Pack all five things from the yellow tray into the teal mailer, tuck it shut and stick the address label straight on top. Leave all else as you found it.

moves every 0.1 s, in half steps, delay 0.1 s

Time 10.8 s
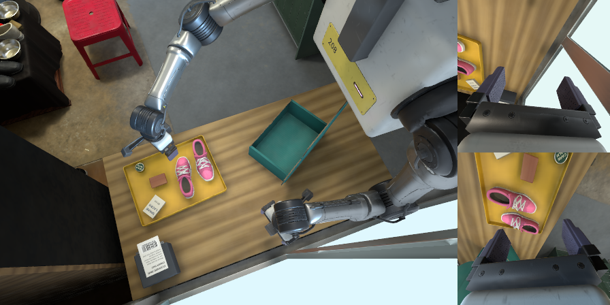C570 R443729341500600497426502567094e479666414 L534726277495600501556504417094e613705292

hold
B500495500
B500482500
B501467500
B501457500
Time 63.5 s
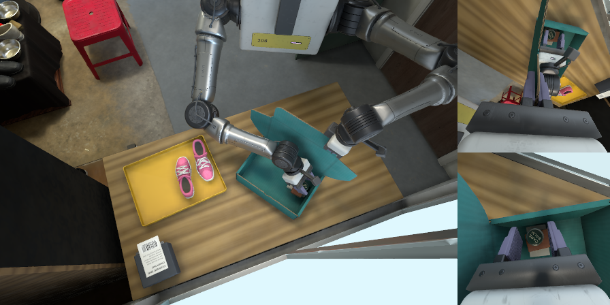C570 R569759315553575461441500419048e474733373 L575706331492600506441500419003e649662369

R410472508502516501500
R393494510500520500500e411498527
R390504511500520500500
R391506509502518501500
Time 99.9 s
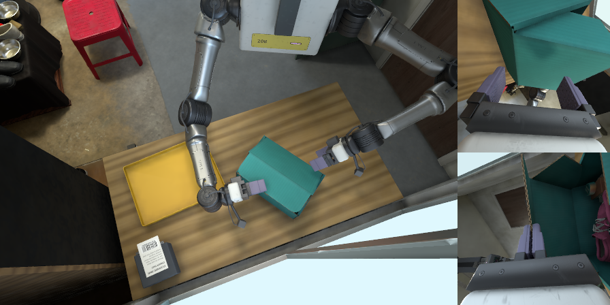C570 R528729308597489523509599511002e467740378 L572743335427565480456432441094e675693383

L420510557498500503500
L421516545498500503500
L438518528
L458516515
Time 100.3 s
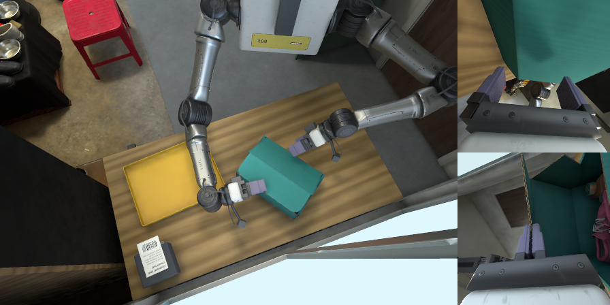C570 R528729308597489523509599511002e467740378 L555745347425563478457429444094e667696375

L479508507
hold
L501500498
hold
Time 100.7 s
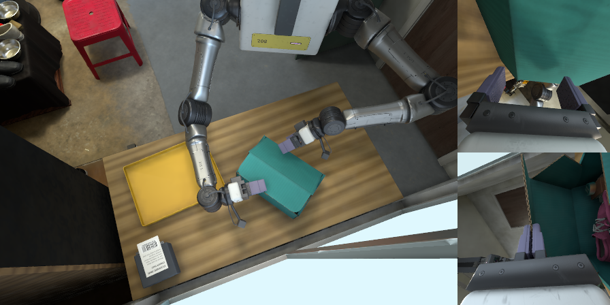C570 R528729308597489523509599511002e467740378 L549747349425562478458429444094e663701372

R502502501498502499540
L495504493
L490510487
L488512486
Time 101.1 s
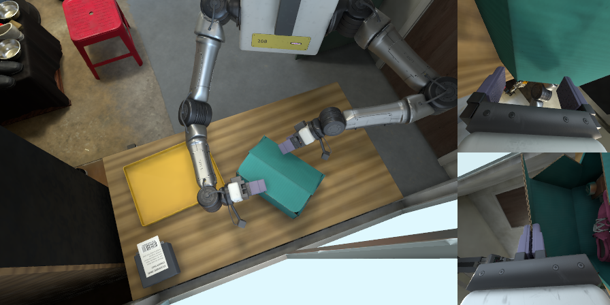C570 R528729308597488523509599512002e467740378 L549748349425562478458429444094e662701371

R502504501496502502500 L489512489
R500524497489502507500 L495512493
R497542495483502512500 L500514497
R493548492480500515500 L500518500
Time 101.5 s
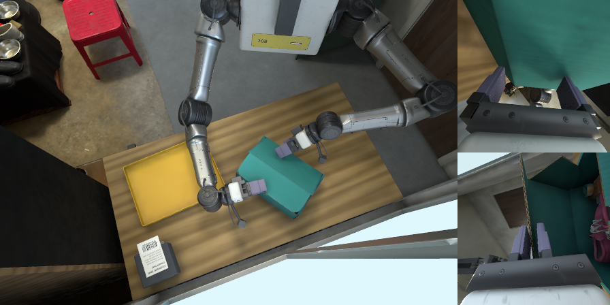C570 R528733308597493523506600507025e467739378 L546750346425562478458429444094e660703370

R493544492479500517500 L502518501
R498536496478502516500 L503516502
R502532504476502517500
R509524512478502518500 L502508504
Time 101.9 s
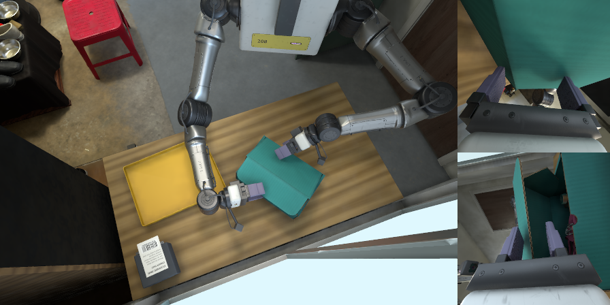C570 R526741306597506522496600493043e467738377 L546752346424562478458428445094e660704370

R512520514478502518533
R512514517475500519500 L502506504
R510512516472500519500 L502508504
R509514512471500521500 L500510503
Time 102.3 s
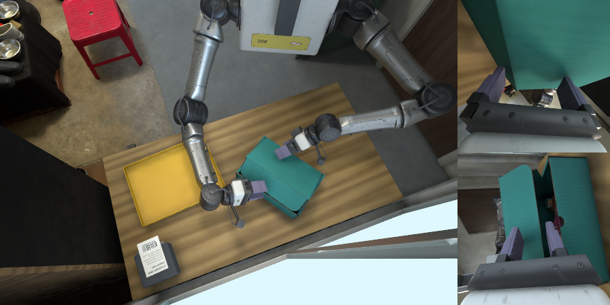C570 R528745309595525518480594473042e461740380 L546753346424562478458428445094e660705370

R505516507471500521500 L500512503
R502520501474500517500 L500514503504500498500
R497528498479502514500 L500518503505500497500
R495534493488502509500 L499520502507500495500
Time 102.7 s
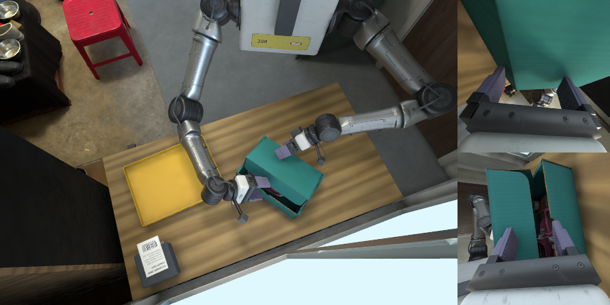C570 R529748309591540511468584457067e458739380 L546753346425562478458428444094e660705370

R492534491 L499520502507500495500
R491532488 L497518500507500495500
R491528488 L498516499505500497500
R490526487 L497514498505500497500e491492493
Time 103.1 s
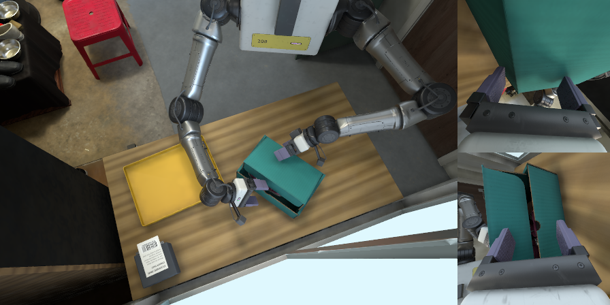C570 R526755306590543508465581453076e460740380 L546756346427566481455433441094e658703368

R487522485 L497512498505500497500e491492493
R478506480 L497510498e489498494
R467494474 Le497500498
R459484468 L497508500502498501500
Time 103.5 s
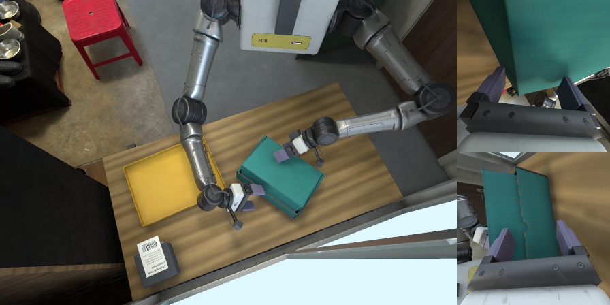C570 R523759303590543508465581453076e462738378 L546757345428568483453435440094e656702367

R461486469
R475490483
R491498495
R497500500
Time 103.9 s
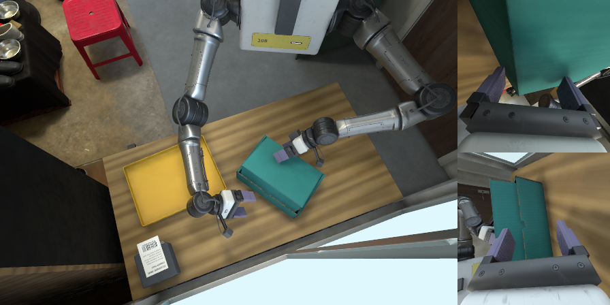C570 R516756297590543508465581453076e464731375 L546757345428567483454435439094e656702367

hold
R496500499500502500463 L497508500503500500500
R482498496501508498500 L499508502507500495500
R465496496502516497500 L499510502511500493500
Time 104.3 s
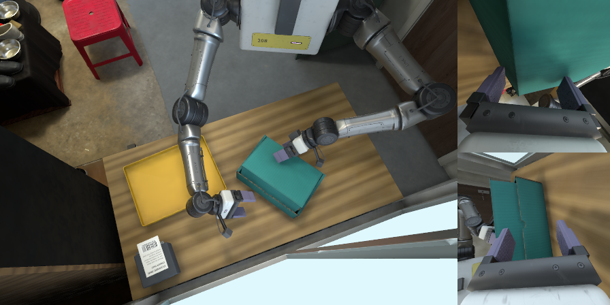C570 R515756297590543507465581453075e462732375 L546757345429568483453436439094e656701367

R445494493504526495500 L500508503513500493500
R431494491504534495500 L500508503515500491500
R425494489505538494500 L499508502512500491500
R425494489503538492500 L499508502509500492500
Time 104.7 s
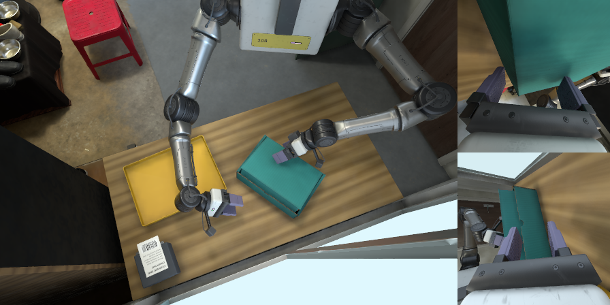C570 R505754295591541492459583462044e453735380 L546758345432572488451443435094e654698365

R425494489503538492500 L499506502
R425492489505538494500e454520543
R425492489505538494500
R422492490503538492500
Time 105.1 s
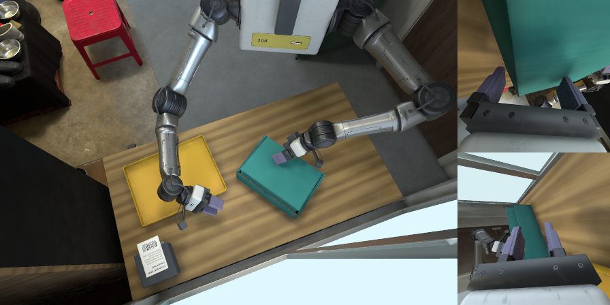C570 R488753293587537468455586477039e442739390 L546758345434575490449446433094e652697365

R420492488503538492500
R422494490505538494500
R423494491505538494500
R422492490505538494500
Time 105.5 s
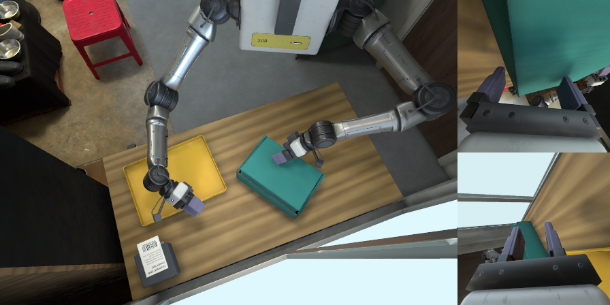C570 R471751291576534445455589493039e433741398 L546758345434575490449446433094e652697365

R422494490505538494500
R419492490502538494500
R418494492502538494500
R421494491505538494500
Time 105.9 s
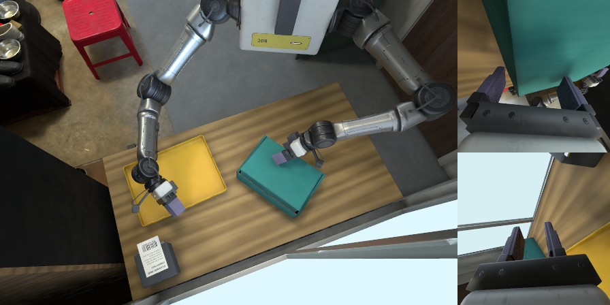C570 R452749288557533424460591510039e424739406 L546758345434575490449446433094e652697365

R421494491505536494500
R421492491505536494500
R419494493505538494500
R423496491505538494500
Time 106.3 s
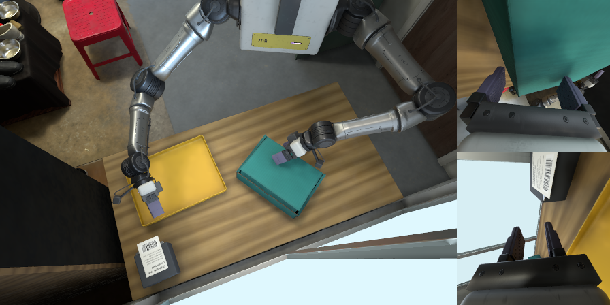C570 R437748287538533414468592522039e420736408 L546758345434575490449446433094e652697365

R438500482505538494500e498488496
R458504472502536494500
R481510472502530494500
R496512476502520497500
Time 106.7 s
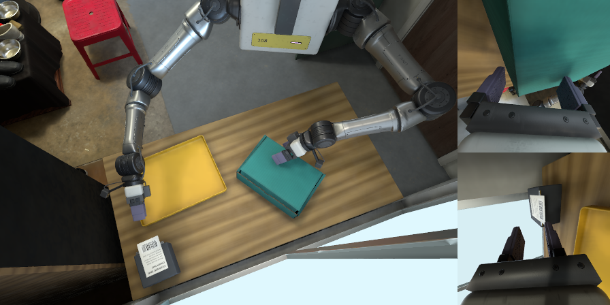C570 R423748283515534407480593531039e419733408 L546758345434575490449446433094e652697364

R501506486501510498500
hold
hold
hold
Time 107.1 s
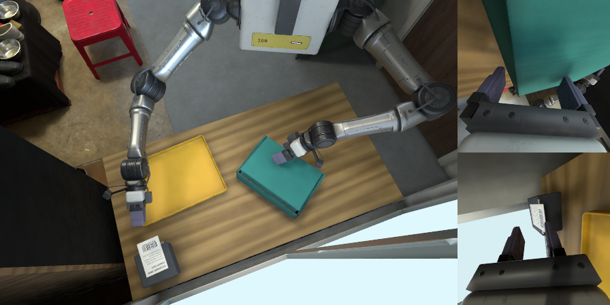C570 R423749280507535407485593534039e422735405 L546758345434575490449446433094e652697364

R502518494 L497506498508500493500
R504534485 L495510496513500490500
R506542479500502500500 L495510493517500488500
R508540476 L495510493521500486500
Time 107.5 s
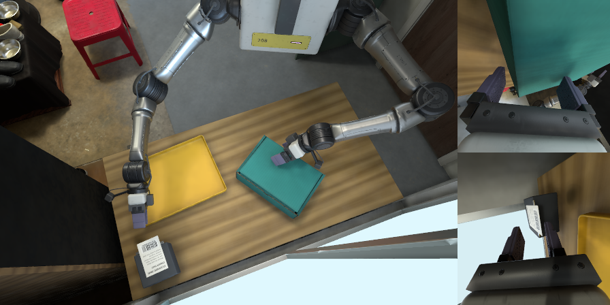C570 R423755277506535407485593534039e426736402 L546760345438579496446455429093e649696363

R512528471 L495514496517500488500
R513512467 L498514499511500493500e483496492
R513502467 L500512500e488498496
R513498467 L502508501
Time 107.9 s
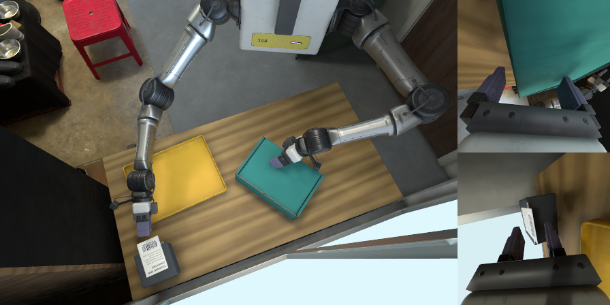C570 R426759271506535407485593534039e432736395 L545761344442582502444462426094e646694361

R513496467 L502492504502500497500
R512498471502500501461 L507470508
R508500483 L520440510500500500500
R504500495500500500500 L535426510498500503500
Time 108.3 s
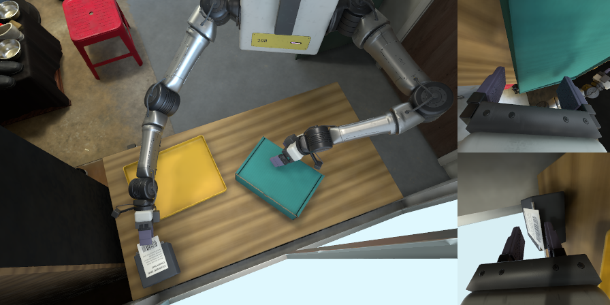C570 R429759265506536407485593535039e437733389 L546756345443582503444463426094e647693361

L558434504493500505500
L575448498491500505500
L586458494491500505500e583488562
L589462491491500508500e577494568
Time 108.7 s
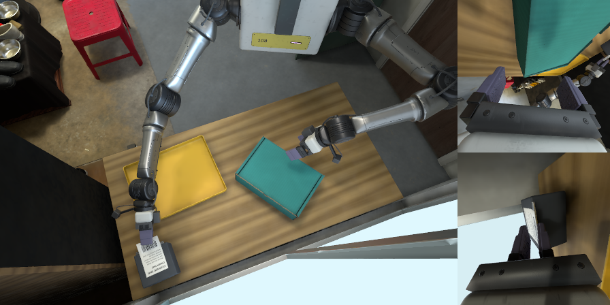C570 R429759265506536407485593534008e438733388 L562742345439580497446456429094e665686374

Re496496499 L589464491491500508500e574502571
L587464492492500507500e567504573
L586466491491500505500
L581470490491500505500
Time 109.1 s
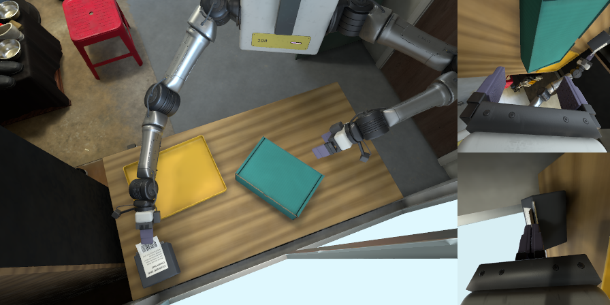C570 R429759265506536407485593534000e437732388 L579735343436576492448449431094e677687385

L563474494493500505500
L542482495496500505500
L520492498
L506498499
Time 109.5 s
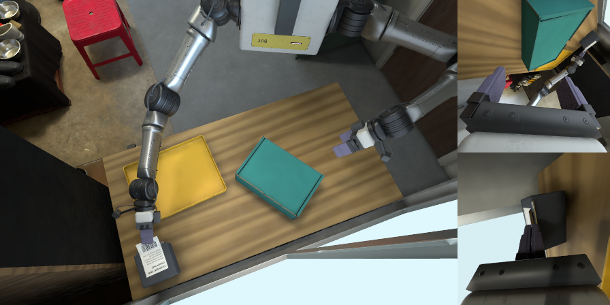C570 R429759265506536407485593534000e437733388 L592729342433573489450444434094e686689398

hold
hold
R495480506
R495456516500498500500
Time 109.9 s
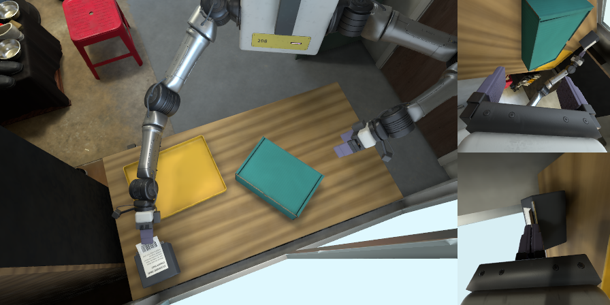C570 R429757265506536407485593534000e436732389 L592729342433573489450444434094e686689398

R502440530500492503500
R517436536500486503500
R540442539501476506500
R559452541501466508500
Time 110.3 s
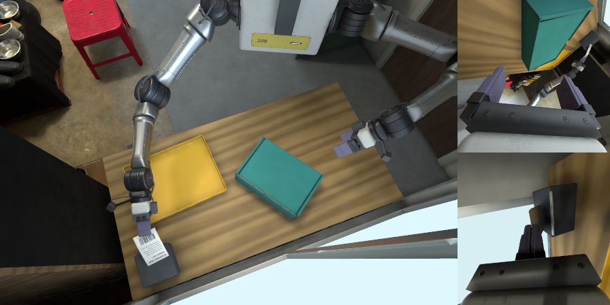C570 R431745271512536407481592533000e428731395 L591730342433573489450444434094e686689398

R565460543501462508500
R565462543501462508500
R568464543501462511500
R570468540501462511500
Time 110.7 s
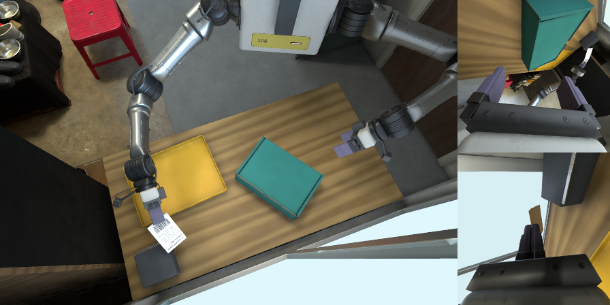C570 R444737281534539414466590527000e421728401 L591730342433573489450444434094e686689398

R573474539501462508500
R574478538501462508500
R576482536501462508500
R577486535500462510500
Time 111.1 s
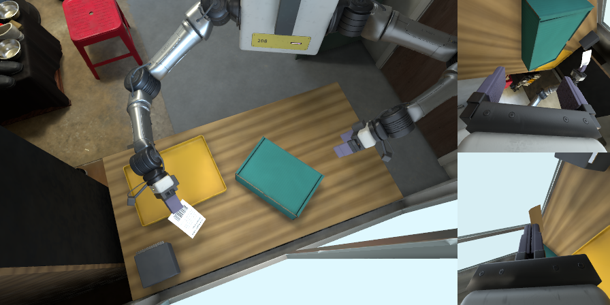C570 R460732289553543427453587517000e420727402 L591730342433573489450444434094e686689398

R578490533500462510500
R578496533501462508500
R581498533503462510500
R581500533503464510500
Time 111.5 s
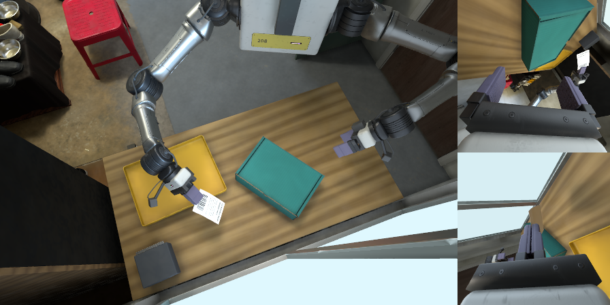C570 R477730297568548444444583502000e422727399 L591730342433573489450444434094e686689398

R581500533501464508500
R578500533501462508500
R579500532503462510500
R578500530501464511500
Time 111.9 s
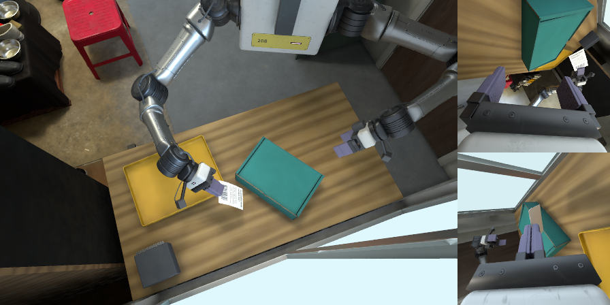C570 R495730304577553465440579487000e427726394 L591730342433573489450444434094e686689398

R577500532500464510500
R577500535501464508500
R578500533503464510500
R577500532503462510500
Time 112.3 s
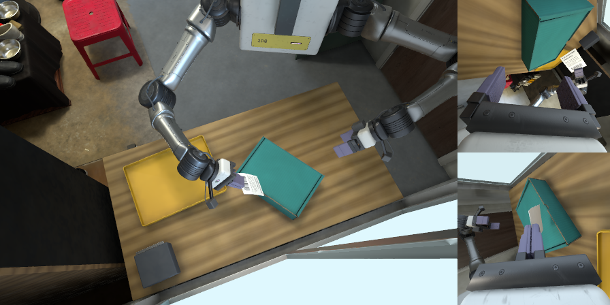C570 R512730311579559487440574471000e435725386 L591730342433573489450444434094e686689398

R575498531500462510500
R575500533500464510500
R575500533503464510500
R575502533503464510500
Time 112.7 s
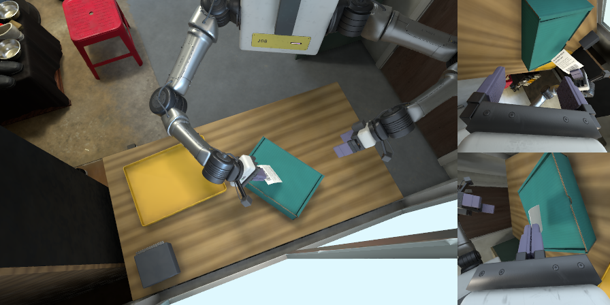C570 R528730318575565509445570455000e446723378 L591730342433573489450444434094e686689398

R572500531500464510500
R566504529501466508500
R544512519502474507500
R520518510501482506500
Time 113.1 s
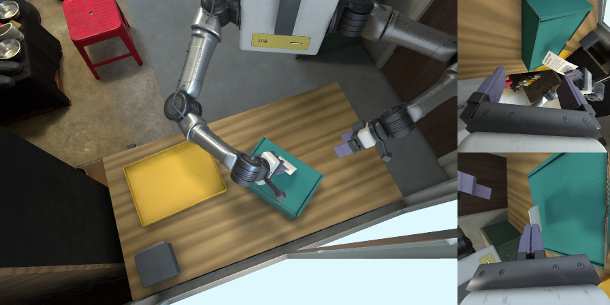C570 R543731324566570529454567442000e460720371 L592730342433573489450444434094e686689398

R503512505500490503500
hold
hold
R501500498
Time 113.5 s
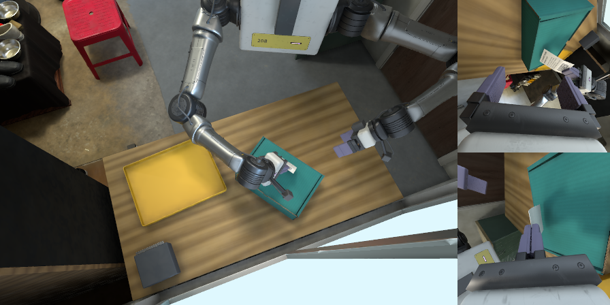C570 R544733325562571533456567440000e464719370 L591730342433573489450444434094e686689398

R501504498
R500516497
R497530495
R491534488
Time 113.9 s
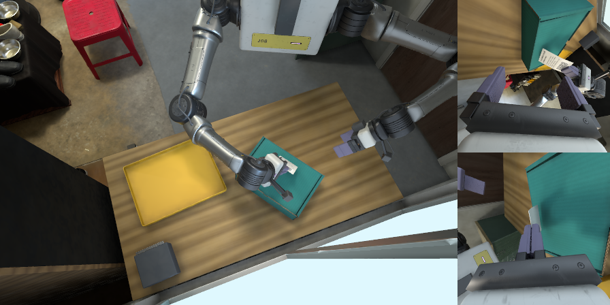C570 R544736325562571533456567440000e464721370 L591730342433573489450444434094e686689398

R485532480
R483532479
R483534479
R488536483
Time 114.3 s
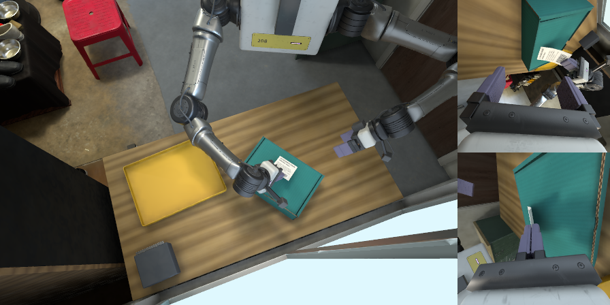C570 R541743320562571533456567440000e465723371 L591730342433573489450444434094e686689398

R490536487
R493532489
R495528493
R498524496
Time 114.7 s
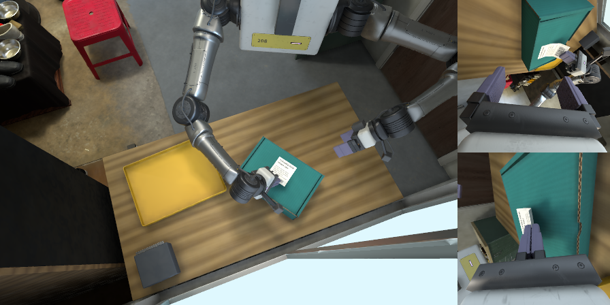C570 R539750318562571533456567440000e466725371 L591730342433573489450444434094e686689398

R498520499499500502512
R500512500
hold
hold
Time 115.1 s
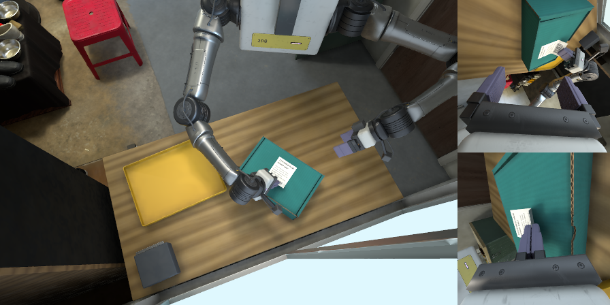C570 R539753318562571533456566439006e466726372 L591730342433573489450444434094e686689398

hold
hold
hold
R500498500
